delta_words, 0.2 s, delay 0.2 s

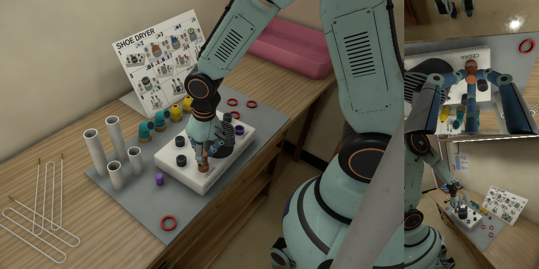R 8 627 559, 0 100 0, -97 0 -26, 19, tips 0 -18 146, 15 8 146, -15 8 146. Base. Camera 756, 0 70 71, 100 -1 0

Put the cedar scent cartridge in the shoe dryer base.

R right 1 down 13 tipaway 1 tipleft 1 close 15t500510495i486493493m514492493 B500500500
